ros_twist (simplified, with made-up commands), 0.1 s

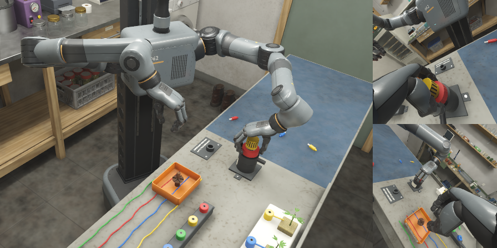R 495 -200 234, 0 0 -100, 71 70 0, 26, tips 17 26 124, 25 68 125, 6 68 124, -15 69 121. L 586 81 99, 0 0 -100, 73 68 0, 55, tips 17 -11 124, 27 -82 125, 6 -83 125, -15 -76 121. Base. Camera 1234 -654 887, -65 46 -60, 51 86 10

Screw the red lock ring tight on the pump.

right_twist: {linear: {x: 0.000, y: 0.000, z: 0.000}, angular: {x: 0.00, y: 0.00, z: 0.00}}
right_gripper: {position: 0.026}
right_thumb: {thumb_x: 0.000, thumb_y: 0.000, thumb_z: 0.000}
right_index: {index_x: 0.000, index_y: 0.000, index_z: 0.000}
right_middle: {middle_x: 0.000, middle_y: 0.000, middle_z: 0.000}
right_ring: {ring_x: 0.000, ring_y: 0.000, ring_z: 0.000}
left_twist: {linear: {x: 0.010, y: 0.003, z: 0.001}, angular: {x: 0.00, y: 0.00, z: 1.98}}
left_gripper: {position: 0.058}
left_thumb: {thumb_x: -0.005, thumb_y: 0.016, thumb_z: 0.000}
left_index: {index_x: 0.000, index_y: 0.000, index_z: 0.000}
left_middle: {middle_x: 0.000, middle_y: -0.015, middle_z: 0.000}
left_ring: {ring_x: 0.000, ring_y: -0.011, ring_z: 0.000}
cmd_vel: {linear: {x: 0.000, y: 0.000}, angular: {z: 0.00}}
